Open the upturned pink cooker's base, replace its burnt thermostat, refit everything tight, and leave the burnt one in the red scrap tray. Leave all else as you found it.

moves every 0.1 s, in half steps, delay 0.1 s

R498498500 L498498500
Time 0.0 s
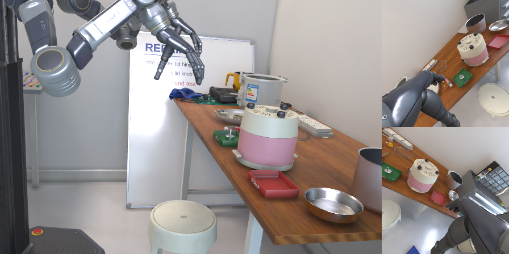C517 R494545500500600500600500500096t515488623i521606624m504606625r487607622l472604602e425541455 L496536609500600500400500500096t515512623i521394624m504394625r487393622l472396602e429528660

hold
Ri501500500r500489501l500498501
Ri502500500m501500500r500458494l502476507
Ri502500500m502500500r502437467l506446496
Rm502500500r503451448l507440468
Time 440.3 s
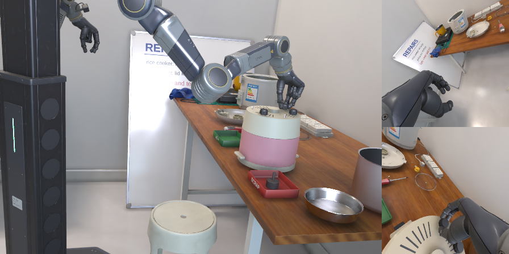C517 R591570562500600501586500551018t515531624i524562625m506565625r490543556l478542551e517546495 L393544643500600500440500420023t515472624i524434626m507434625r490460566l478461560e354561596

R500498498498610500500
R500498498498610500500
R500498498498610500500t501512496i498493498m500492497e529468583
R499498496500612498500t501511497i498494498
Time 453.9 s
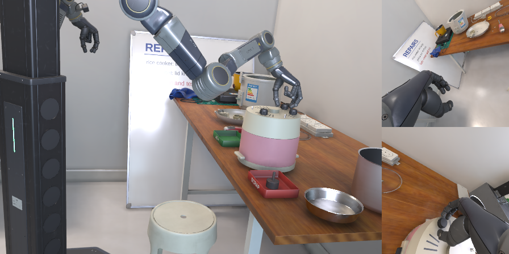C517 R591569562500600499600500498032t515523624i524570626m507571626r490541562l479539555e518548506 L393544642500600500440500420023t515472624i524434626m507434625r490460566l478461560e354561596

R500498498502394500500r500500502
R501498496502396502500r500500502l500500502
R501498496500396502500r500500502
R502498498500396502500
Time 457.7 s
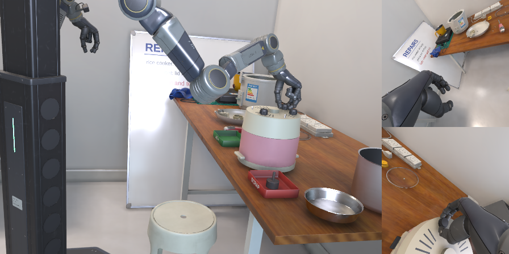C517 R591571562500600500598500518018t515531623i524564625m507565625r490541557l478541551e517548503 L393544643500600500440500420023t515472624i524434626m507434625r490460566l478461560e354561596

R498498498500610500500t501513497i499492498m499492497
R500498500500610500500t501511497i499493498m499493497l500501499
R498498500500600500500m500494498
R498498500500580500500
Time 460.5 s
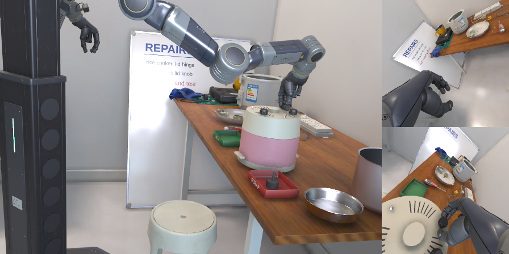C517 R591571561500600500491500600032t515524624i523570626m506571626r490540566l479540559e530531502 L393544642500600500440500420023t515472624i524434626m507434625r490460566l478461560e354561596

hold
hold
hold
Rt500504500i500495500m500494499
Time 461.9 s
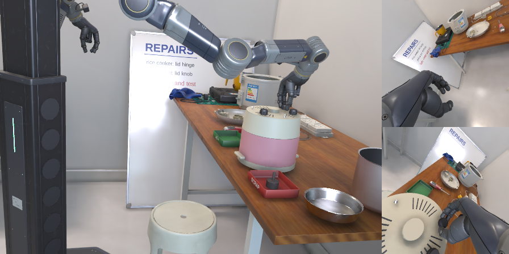C517 R591571562500600500486500599018t515530624i524564625m507563625r490540563l479540557e531529503 L393544643500600500440500420023t515472624i524434626m507434625r490460566l478461560e354561596

R495498497500578498500t502516495m499491497l501501498
R495500497500598500500r500500497l500500498
R495498497502606500500t503516495l500500498
R496498499500606500500r500501497l500500498
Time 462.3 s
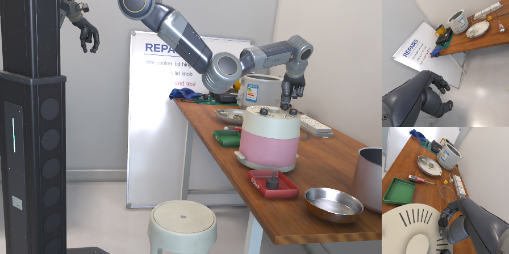C517 R591571562500600499539501592018t514531624i525564626m506564625r490540560l479540554e523540495 L393544642500600500440500420023t515472624i524434626m507434625r490460566l478461560e354561596

R496500499500606500500
R496498501500606500500i498489497l500501498
R496498501500608500500r499501499e505504548
R496498501498610498500
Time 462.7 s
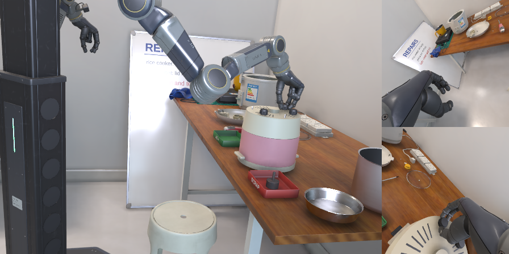C517 R591571562500600500593500537018t515531624i525564626m506563625r490541557l479541552e517548498 L393544642500600500440500420023t515472624i524434626m507434625r490460566l478461560e354561596

R498498500498610498500
R498498500498612500500t503516495r500501499
R498498500498612500500e531452594
R500498500500608500500t503515496m500493497r500501499
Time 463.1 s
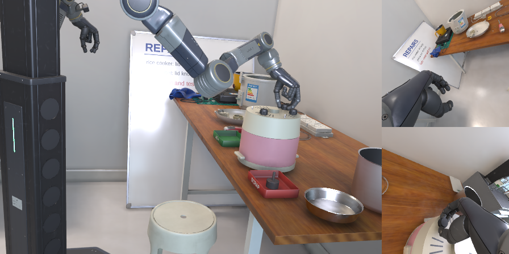C517 R591571562500600500590500456018t515530624i525564626m506563625r490542557l478541551e521544514 L393544642500600500440500420023t515472624i524434626m507434625r490460566l478461560e354561596

R500498500500590498500
R498498500500568498500t503515495i498491497
R498498500500540500500t503514496
Rt503513496i498492497m499494497
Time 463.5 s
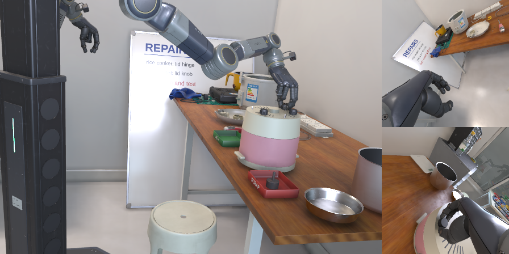C517 R591571562501600500543500410018t515530624i525563626m507562625r490543556l478541551e525533531 L393544643500600500440500420023t515472624i524434626m507434625r490460566l478461560e354561596

Rt503514496
Rt503515495i498490497m500493497
Rt503517495
Ri498489497m500492497
R500496500
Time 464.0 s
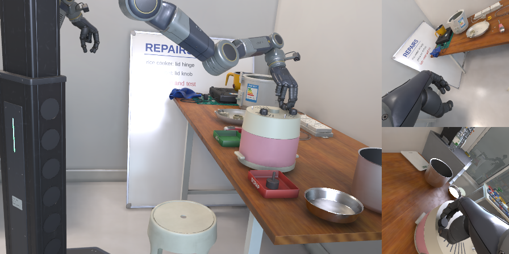C517 R591571562500600500537500407018t515530624i524564626m506563625r490543556l478541551e525531533 L393544642500600500440500420023t515472624i524434626m507434625r490460566l478461560e354561596

R500494500
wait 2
R500496500500496500500t502509497i499494498m500496498
R498494500500490500500t500501500i500499500m500499500
R498494500500476498500t500499500i500501500m500501500
R500492500502456498500t500497500i500502500m500503500
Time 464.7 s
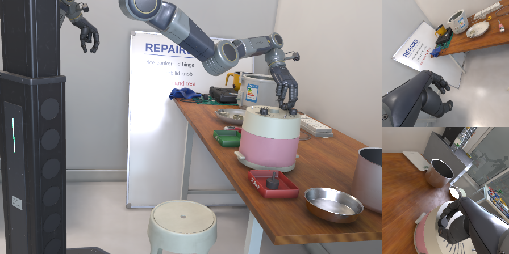C517 R591571562500600500540500408019t515530624i524565626m506563625r490543556l478541551e525532532 L393544642500600500440500420023t515472624i524434626m507434625r490460566l478461560e354561596

R500490498502428500500t500496500i500503500m500503500e491542431
R497492496500404500500t500495500i500505499m500505499r500499502l500499502e486548411
R495498497500392500500t500497500m500504499r500499504l500499503e477546406
R495500497500390500500t500498500i500502500l500499503
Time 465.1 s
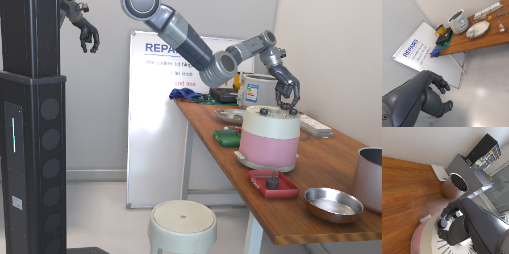C517 R591569562500600500580500440028t515525624i524569626m506568625r490542556l478541551e523541518 L393544643500600500440500420023t515472624i524434626m507434625r490460566l478461560e354561596

R497498496500390500500r500499506l501499505
R497498496500390500500e481514430
R497498496500392500500r500499505l500500503
R499498496500394500500r500500502l500500502
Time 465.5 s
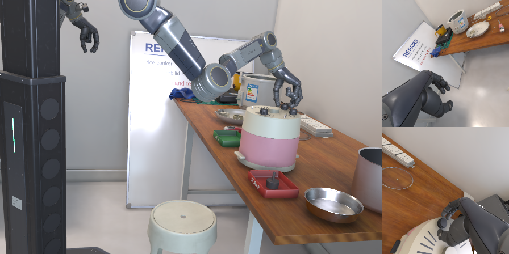C517 R591569562500600500598500519032t515524624i524571626m506571625r490541563l479539557e518547501 L393544642500600500440500420023t515472624i524434626m507434625r490460566l478461560e354561596

R502498498500396500500r500500502
R501498496502396502500
R501500496502396502500l500500501
R502500498500396502500
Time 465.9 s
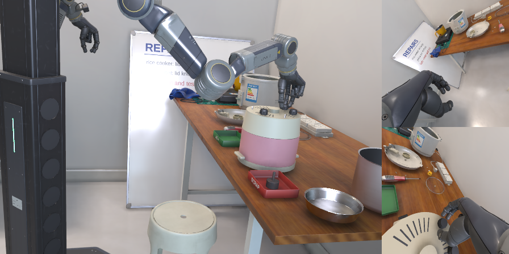C517 R591569562501600499564501577032t515524624i524571626m506571625r490540566l478539559e520543494 L393544642500600500440500420023t515472624i524434626m507434625r490460566l478461560e354561596

R500500500502408500500
R500500500502426500500
R498502500502454500500
hold
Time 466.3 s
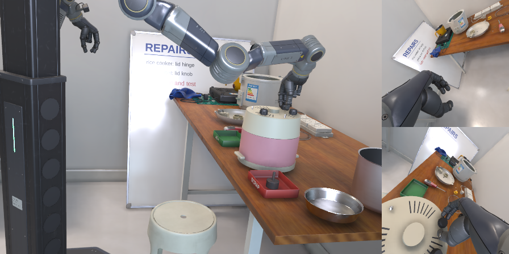C517 R591570561500600500492500600032t515524624i524571626m506571625r490540566l478539560e530530502 L393544643500600500440500420023t515472624i524434626m507434625r490460566l478461560e354561596

hold
hold
hold
hold
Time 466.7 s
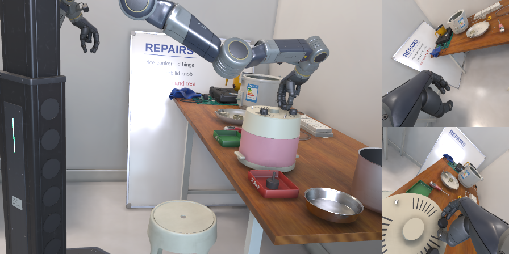C517 R591570561500600501484499599032t515524624i524571626m506571625r490540566l478539560e531528503 L393544642500600500440500420023t515472624i524434626m507434625r490460566l478461560e354561596

R498500498
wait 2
Rt500501500i500497499m500499500
Rt500504500i500494499m500496500
Ri500495500
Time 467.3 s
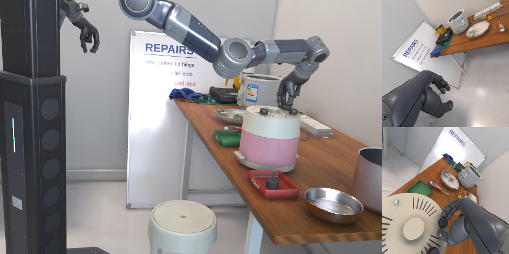C517 R591571561500600500484500599032t515524624i524570625m506571625r490540566l478539560e531529503 L393544642500600500440500420023t515472624i524434626m507434625r490460566l478461560e354561596

Rt500504500i500496500m500496500
Rt500503500i499501500m500496500
Rt500503500m500496500
Rt500501500i499498500m500499500
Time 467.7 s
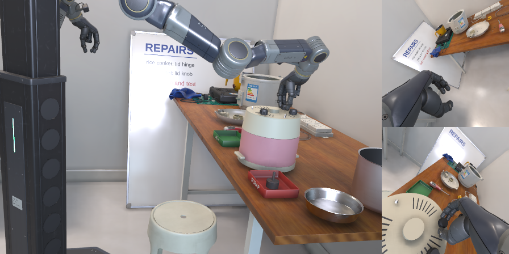C517 R591570562500600500484500599023t515528624i524566625m506566625r490540566l478539560e531529503 L393544642500600500440500420023t515472624i524434626m507434625r490460566l478461560e354561596

Rt500507498i500494499m500497498r500500498l501500499
R498500498498498500500t501514496i499491498m500493497r500500497l501500497
Rt501513496i499493498r500500497
R498498498500500500500t501509497m500495498r500500497l501500497
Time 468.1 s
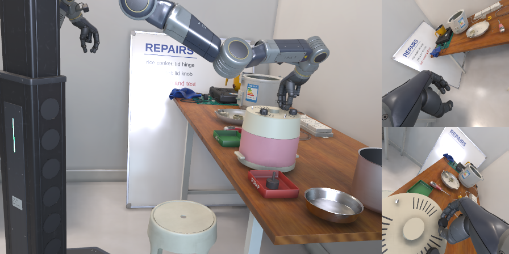C517 R591571562500600500483500599019t516531624i524565625m506565625r490540564l479539557e531528504 L393544642500600500440500420023t515472624i524434626m507434625r490460566l478461560e354561596

R497498496500518500500r500500497
R497498496500540498500r500500497l500500498e478534465
R495498497500564498500t501510497r500500497l500500498
R495498497500584500500t501512497i499493498m499494498l500500498
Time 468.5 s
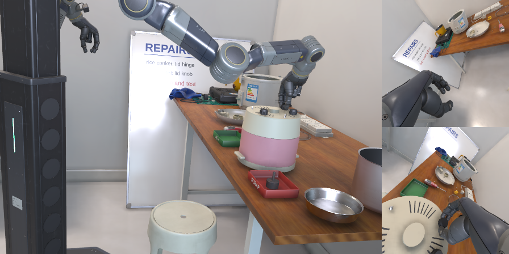C517 R591571561500600499504501600019t515531623i524565625m507565625r490540560l479540555e529532500 L393544643500600500440500420023t515472624i524434626m507434625r490460566l478461560e354561596

R496498499500594500500t501513496i499492498m499492497r500501497l500501498
R496498499500596500500t502514496l500501498
R496498499500598500500e471534498
R498498498500598498500r499501499l500501499
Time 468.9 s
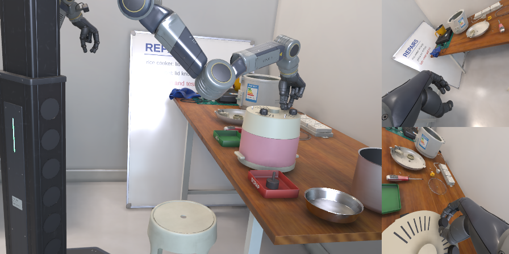C517 R591571562499600500567501574019t515531623i524565625m506566625r490541557l479541552e520543494 L393544642500600500440500420023t515472624i524434626m507434625r490460566l478461560e354561596

R498498500500596498500i499491497
R498498500500596500500r500501499l500501499
R498498500500598500500e515492554
R498498498500598498500t501513496i498492498r500501499
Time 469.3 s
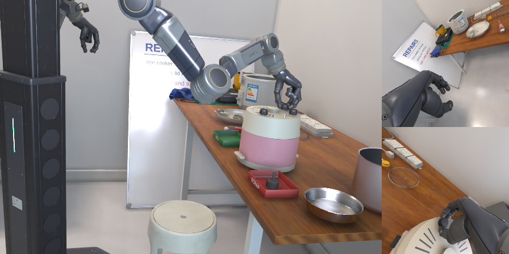C517 R591571562500600500599500511019t515531623i524564625m506565625r490542556l478542551e517547500 L393544643500600500440500420023t515472624i524434626m507434625r490460566l478461560e354561596

R498498498498596498500t501511497i498493498m500493498
R500498498500596500500t501508498i499494499m500495499
R500498498500596500500e527454583
R500498498500596500500t501510497
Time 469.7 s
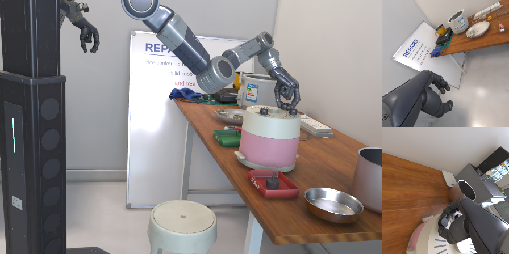C517 R591571562500600500582500442019t515530624i524564625m506565625r490543556l478542551e522543515 L393544643500600500440500420023t515472624i524434626m507434625r490460566l478461560e354561596

R498498498500584500500i499495498
R498498498500564500500
R498498498500538500500
R498498498500516500500
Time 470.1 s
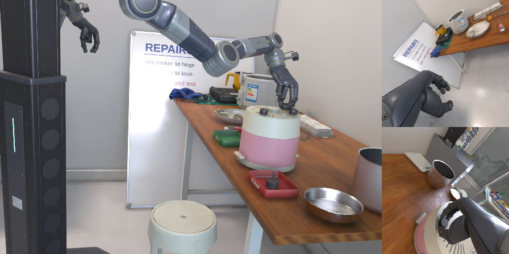C517 R591571562500600500538500408019t515530624i524564625m506565625r490543556l478542551e525532531 L393544643500600500440500420023t515472624i524434626m507434625r490460566l478461560e354561596

hold
hold
R498498498500496500500t501509498m500496498
R498498498500488500500t500504499i500498499m500498499
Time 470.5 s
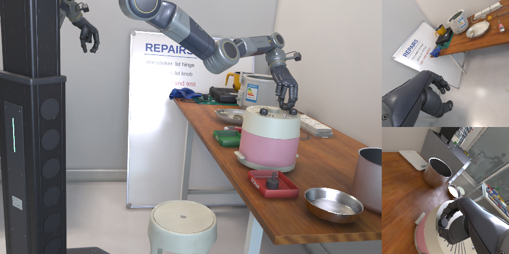C517 R591571562500600500535500406019t515530624i524564625m506565625r490543556l478542551e526530534 L393544642500600500440500420023t515472624i524434626m507434625r490460566l478461560e354561596

R498496498500474500500t500499500i500501500m500501500
R497494496500458500500t500498500i500502500m500502500
R497492496500434500500t500497500i500503500m500503500e492542436
R497494496500414500500t500497500i500503500m500504500e487546419
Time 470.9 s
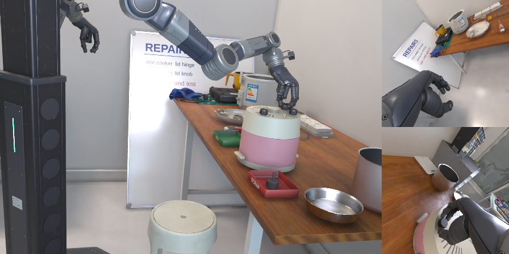C517 R591570562500600500557500418023t516528624i524566625m506566625r490543556l478542551e525534529 L393544643500600500440500420023t515472624i524434626m507434625r490460566l478461560e354561596

R495496497500406500500
R496498499502404500500t500498500i500502500r500497503l500499501
R498498498502404500500t499498500r500498506l501498505e478528424
R498498498500404500500r500499505l500498504
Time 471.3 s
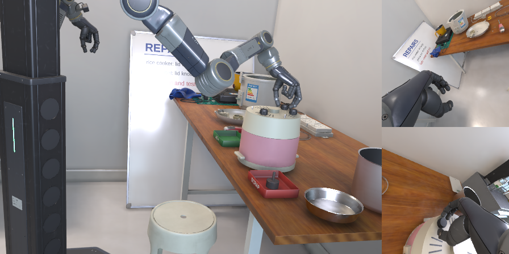C517 R591570562500600500597500475029t516525624i524569625m506570625r490541558l478541551e521544511 L393544642500600500440500420023t515472624i524434626m507434625r490460566l478461560e354561596

R497498496500404500500i500501500r500500503l501499506
R499500496500404500500r500500502
R501498496500406500500r500500502l501500504e503486457
R502498498500404500500r500500502l500500502
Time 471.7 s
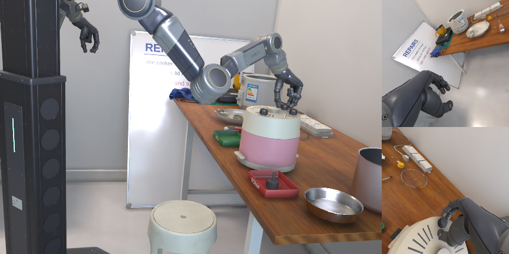C517 R590570562500600499589500546031t515524624i524570625m506570625r490540563l479539558e517547498 L393544642500600500440500420023t515472624i524434626m507434625r490460566l478461560e354561596

R501498496500404502500r500500502
R501498496502404502500r500500502
R500498498502404502500r500500502
R500498500502406500500
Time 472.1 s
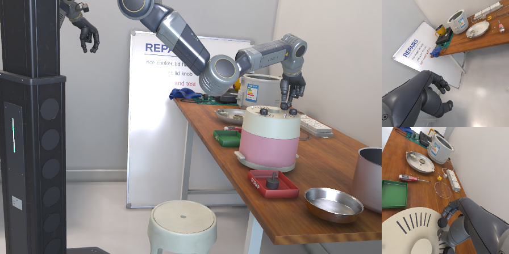C517 R591570561500600499537501593031t515524624i524570625m506570625r490540565l478539560e522540494 L393544642500600500440500420023t515472624i524434626m507434625r490460566l478461560e354561596

R498502500502422500500
R498504500500442500500
R498502498500468498500
hold
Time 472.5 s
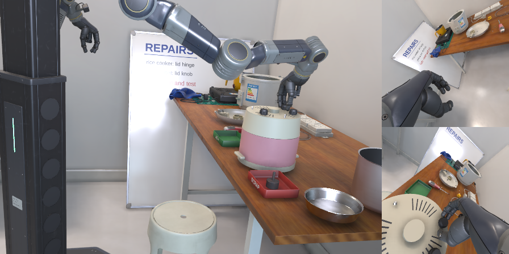C517 R591571561500600500486500599031t515524624i524570625m506570625r490540566l479539560e530529502 L393544643500600500440500420023t515472624i524434626m507434625r490460566l478461560e354561596

R495498497500498500500
hold
R498498500
Rt500503500i500497500m500496500
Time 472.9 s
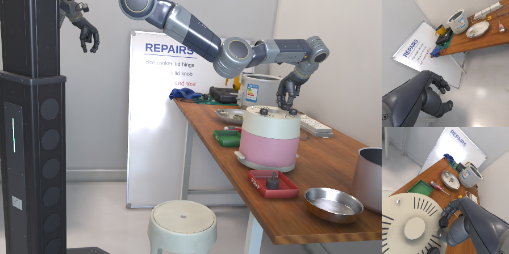C517 R591571561500600500483500599031t515524624i524570625m506570625r490540566l479539560e531528503 L393544642500600500440500420023t515472624i524434626m507434625r490460566l478461560e354561596

Rt500504500
Ri500497500m500496500
Rt500503500i500497500m500501500
Rt500503501i500497501m500501500
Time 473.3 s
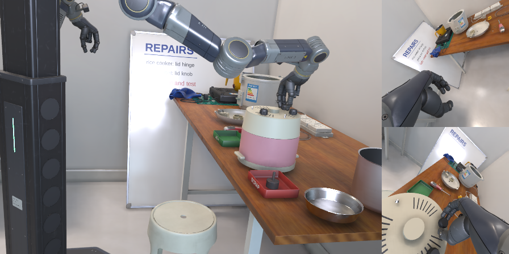C517 R591571562500600500483500599024t515527624i524567625m506567625r490540566l479539560e531528503 L393544642500600500440500420023t515472624i524434626m507434625r490460566l478461560e354561596

Ri500496501
Rt500503499i499499499m500497499
Rt501515495i498493497m500491497r500500498l500500498
R498498498500504500500t502517494i498492497m500490497r500500497l501500497
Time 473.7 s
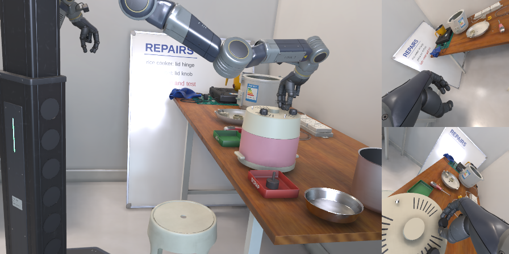C517 R591571561500600500484500599021t515530624i524565625m506567625r490540566l479539560e531528503 L393544642500600500440500420023t515472624i524434626m507434625r490460566l478461560e354561596

R498498498500524500500t502522492i498488497m499488496r500500497
R498498498500548498500t503528488i498485495m499485494r500500497l501501497e476538463
R498498498500570498500r500500497
R498498498500588500500t503530487i498483494m500484493r500500497l500500498
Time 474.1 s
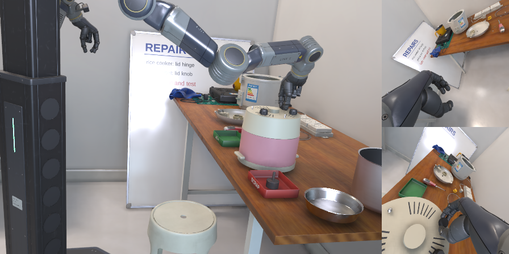C517 R591571561500600499508501600017t515533623i524564625m505565625r490540562l479540556e528533499 L393544642500600500440500420023t515472624i524434626m507434625r490460566l478461560e354561596

R498498498500596500500t503528488i497484495m500485494r500500497l500500498
R498498498500598500500t503529487i497483494m500484493l500500498
R498498498500598500500t503530487r500501497l500501498
R498498500500598500500t503528488i497484494m500485494l500501498e489520520
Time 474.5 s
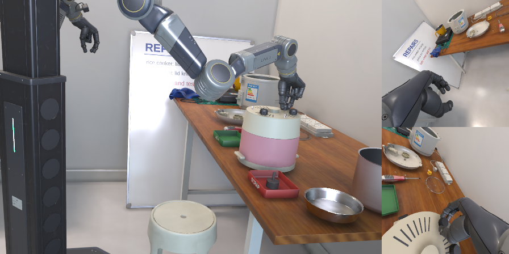C517 R591571562500600499572500570017t515533623i524564625m506565625r490540559l479540553e519544493 L393544643500600500440500420023t515472624i524434626m507434625r490460566l478461560e354561596

R498498500500598500500t503525489i497486495m500486494
R498498498500598498500t503523491i497487496m499487495r499501499l500501499
R498498498500598498500t502521492i498488496m499488495
R500498498500598500500t502517494i498490497m500490496r500501499e525476567
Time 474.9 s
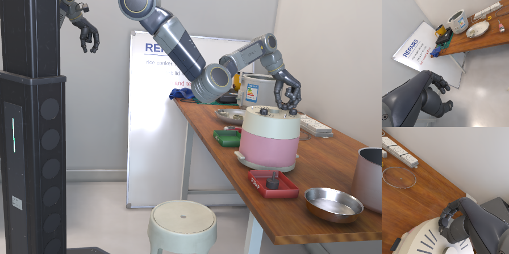C517 R591571562500600500600500504017t515533623i524564625m506565625r490541557l478542551e518547500 L393544643500600500440500420023t515472624i524434626m507434625r490460566l478461560e354561596

R500498498500598500500t502512497i498492498m500492498r500502499
R500498498500598500500i498493498m500493498
R500498498500596500500
R500498498498594500500
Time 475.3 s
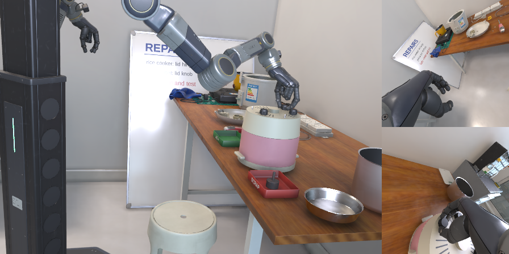C517 R591571562500600500577500436018t515531624i525564625m506565625r490543556l478542551e523541517 L393544643500600500440500420023t515472624i524434626m507434625r490460566l478461560e354561596

R497498496498580500500t502513496i498494498m500494498
R497498496500558500500t503513496
R495498497500532500500t505514495m500493497
Rt506516495i498492498m500492497
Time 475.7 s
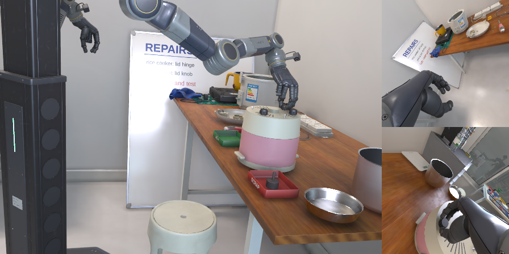C517 R591571563500600500535500406018t512531624i524564625m506565625r490543556l478542551e525531533 L393544643500600500440500420023t515472624i524434626m507434625r490460566l478461560e354561596

R497498496t506519494i498490497m500491496
Rt506524491i498487496m499489495
Rt505518494i498490497m499492497
Rt502506498i499497499m500498499
Rt500499500i500501500m501501500
Rt500498500i500503500m501503500
